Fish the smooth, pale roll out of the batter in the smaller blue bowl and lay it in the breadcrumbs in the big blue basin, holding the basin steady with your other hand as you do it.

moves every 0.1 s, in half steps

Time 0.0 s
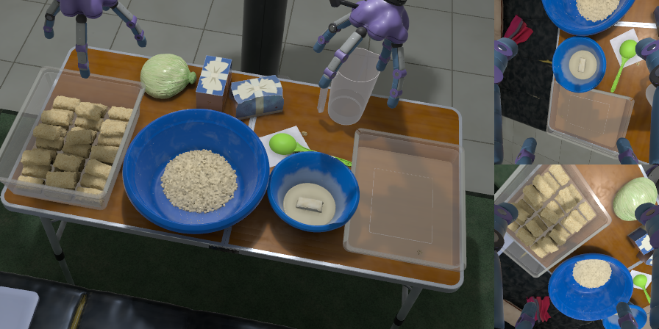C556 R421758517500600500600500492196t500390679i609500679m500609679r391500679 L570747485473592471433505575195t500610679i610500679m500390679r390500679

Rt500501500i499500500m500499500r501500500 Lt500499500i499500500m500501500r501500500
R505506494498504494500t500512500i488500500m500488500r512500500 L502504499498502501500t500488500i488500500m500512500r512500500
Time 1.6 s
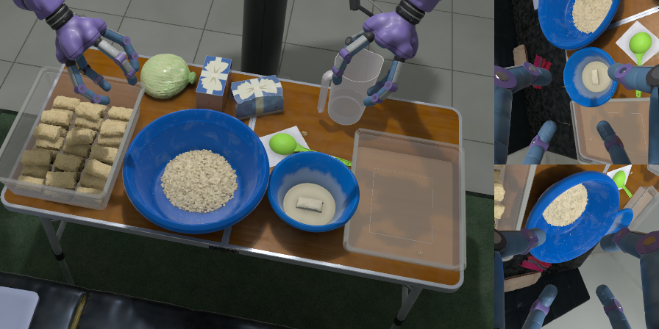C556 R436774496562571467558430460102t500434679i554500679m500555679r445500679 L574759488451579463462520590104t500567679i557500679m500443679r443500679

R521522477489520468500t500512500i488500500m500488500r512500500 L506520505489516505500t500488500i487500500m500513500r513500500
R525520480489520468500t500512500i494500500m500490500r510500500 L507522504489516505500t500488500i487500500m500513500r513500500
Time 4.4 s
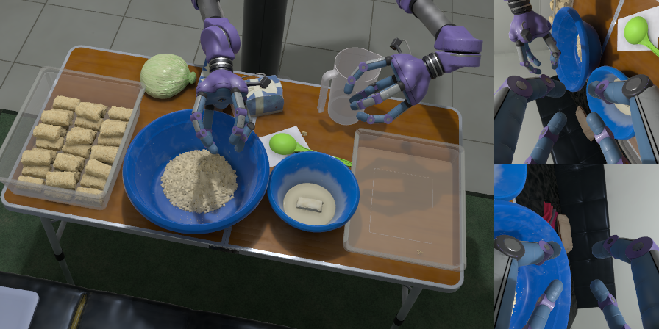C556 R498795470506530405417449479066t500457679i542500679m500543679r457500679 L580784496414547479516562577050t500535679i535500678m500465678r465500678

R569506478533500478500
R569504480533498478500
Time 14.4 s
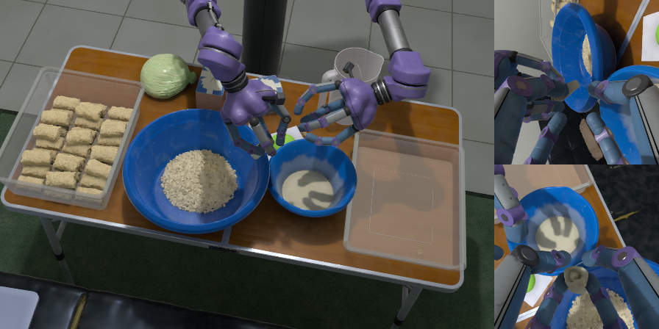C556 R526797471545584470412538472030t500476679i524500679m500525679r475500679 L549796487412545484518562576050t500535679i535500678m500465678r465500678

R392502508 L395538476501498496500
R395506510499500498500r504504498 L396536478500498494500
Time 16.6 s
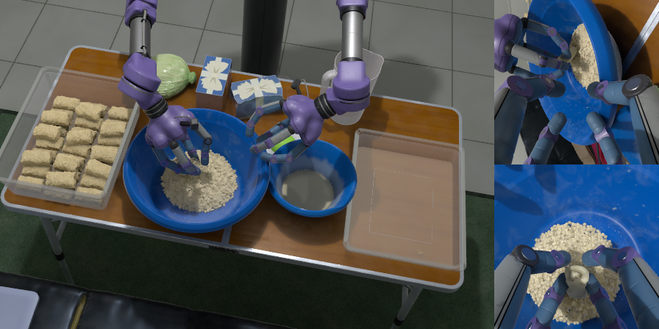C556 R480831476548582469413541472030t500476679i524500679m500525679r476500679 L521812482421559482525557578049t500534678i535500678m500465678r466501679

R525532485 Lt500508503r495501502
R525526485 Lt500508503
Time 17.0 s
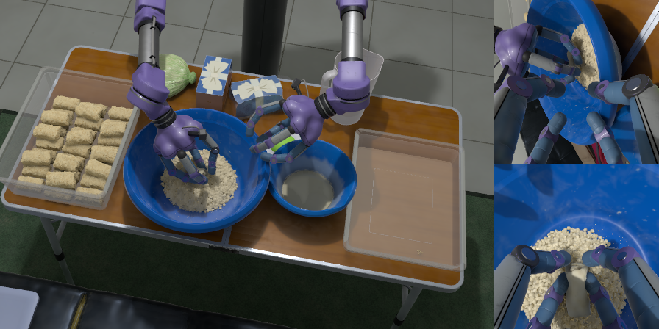C556 R485836473548582469413541472029t500476679i524500679m500524679r476500679 L521812482421559482525557578049t500534679i535500678m500465678r466501679

R514518490t500493500i508500500m498503498r496503499 Lr495500501
R507512496t500486500i515500500m497513498r486503499
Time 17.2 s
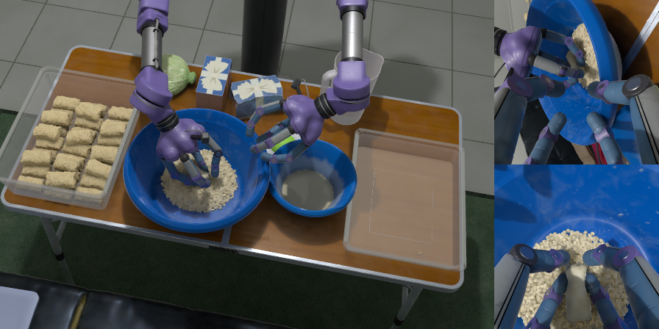C556 R486838472548582469413541473035t500471679i528500679m500526678r474500678 L521812482421559482525557578050t500534679i535500678m500465678r466501679

Rm497515499r484502499
Rm498514500r486502500 Lt500508503
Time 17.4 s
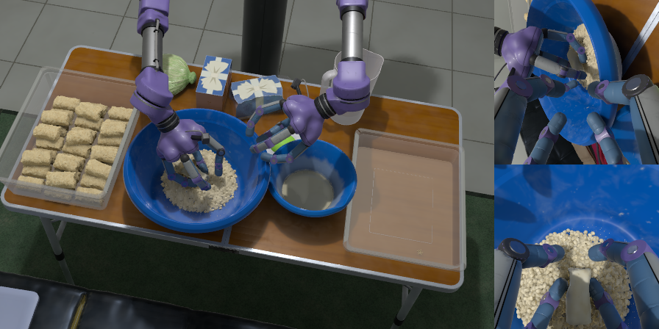C556 R486838473548582469413541473054t500463679i537500679m498536677r463502677 L521812482421559483525557578050t500534679i535500678m500465678r465500679

Rm501507502r493499501
Rt500499500m502502502r499498501 Lr496500502
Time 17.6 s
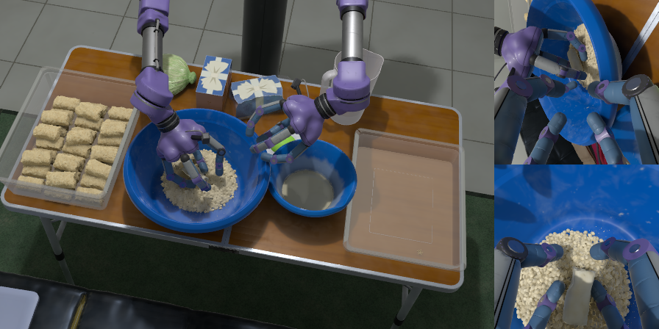C556 R486838472548582469413540473059t500462679i539500679m498540678r459502678 L521812482421559483525557578050t500535679i535500678m500465678r465500679

Rm502499501r502498501
hold
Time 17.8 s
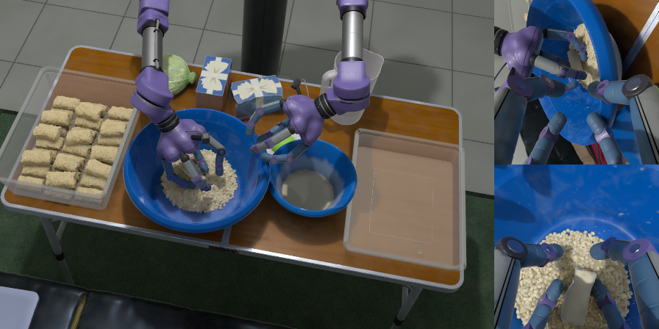C556 R486838472548582469413540473059t500461679i539500679m500540679r460501679 L521812482421559482525557578050t500535679i535500678m500465678r465500679

hold
Lt500509502r496500501
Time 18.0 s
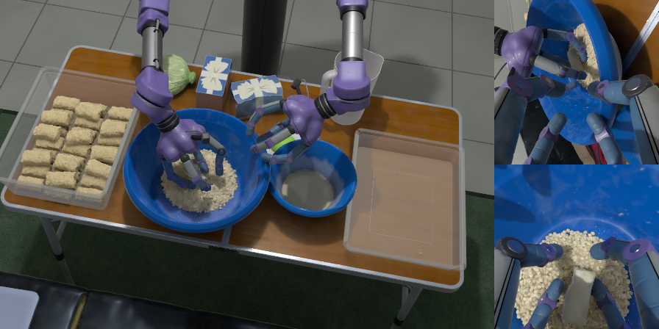C556 R486838472548582469413540473059t500461679i539500679m500539678r461500679 L521812482421559482525557578050t500535679i535500678m500465678r465500679

hold
Rt500497500i503500500m500502500r497500500
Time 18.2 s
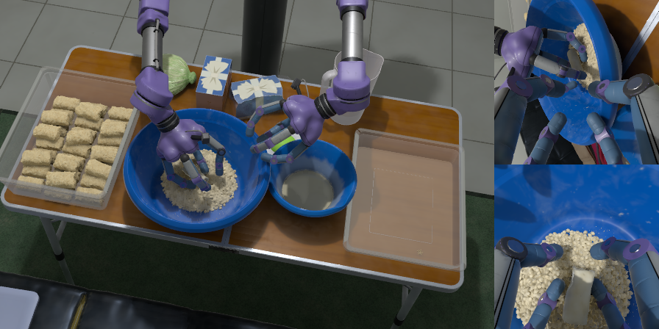C556 R486838472548582469413540473059t500461679i539500679m500539678r461500679 L521812482421559482525557578050t500535678i535500678m500465678r465500679

R500488500t500496500i504500500m500504500r496500500 Lt500508503
R500468500 Lt500503501i499500500m500501500r501500500
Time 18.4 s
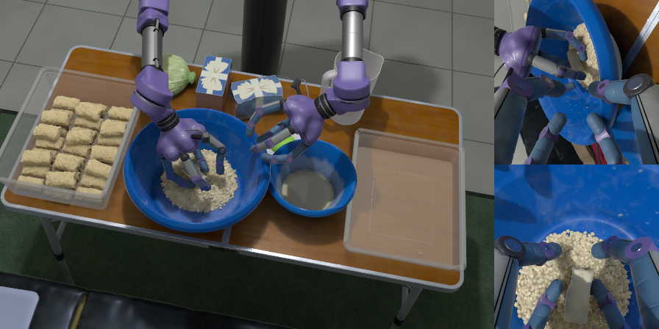C556 R486836472548582469413540473064t500458679i542500679m500542678r458500679 L521812482421559482525557578050t500535678i535500678m500465678r465500679

R498446501 Lt500497499i494500498m500506498r507500498
R494428502 Lt500496498i492500497m500507497r509500497
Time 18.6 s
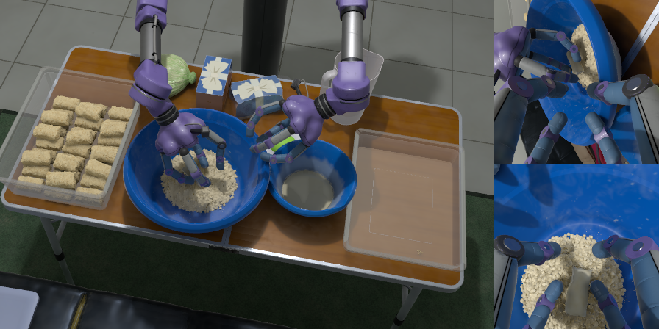C556 R486830473548582469413540473066t500457679i542500679m500543679r457500679 L521812482421559483525557578043t500531677i532500677m500468677r469499678

R493412504 Li495500498r506501498
R492398507 Lt500505503i505500502m500495502r495500502
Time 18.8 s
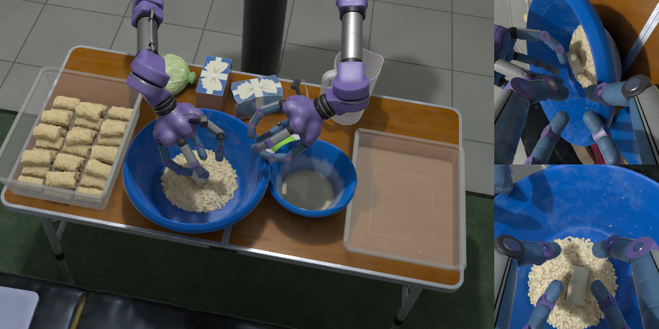C556 R485820473547582468413540473066t500457679i543500679m500543679r457500679 L521813482421559483525557578039t500530676i528500676m500471676r472500677

R490394507 L498492499498500507500t500506504m500494503
R487396506 L493478498496500514500t500507504r494500502
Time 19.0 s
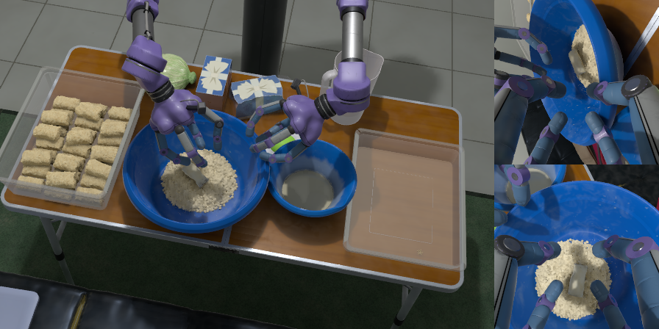C556 R484809474547582468412540473066t500457679i543500679m500543679r457500679 L521811482419556482523558578048t500534679i534500678m500466678r467500679

R487410506 L520470503496502516500t500505502
R489428505 L564466511499504511500t500501500
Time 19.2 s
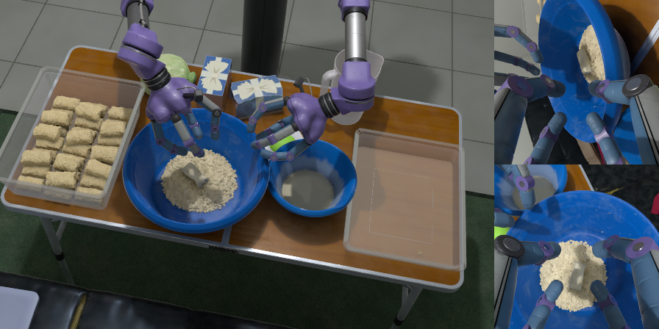C556 R482800475547582468412540473066t500457679i543500679m500543679r457500679 L523808483417552482521560577051t500537680i535500679m500466679r465500679

R495456504 L593470519t500499499
R498482501 L597474524501500502500t500498499
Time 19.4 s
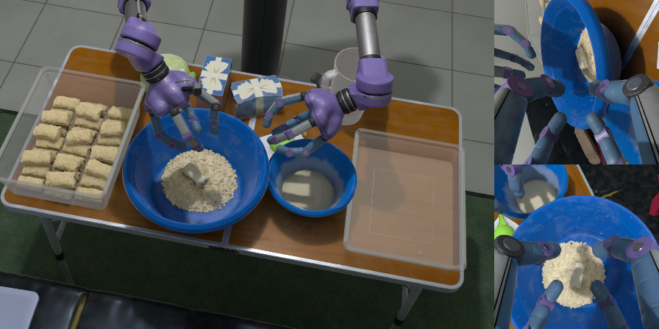C556 R482796475548582469413540473066t500457679i543500679m500543679r457500679 L534805485416552483521560577050t500536679i535500679m500466679r465500679

L581476522500498500500
L564480519499498498500
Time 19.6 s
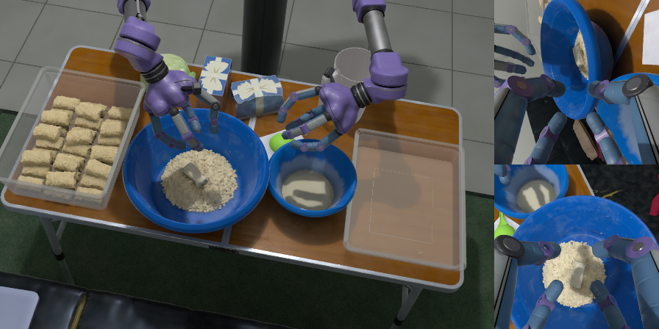C556 R482796475548582469413540473066t500457679i543500679m500543679r457500679 L542802487417552481520560577050t500535679i535500679m500466679r465500679

R500500500 L539488512
L518496505
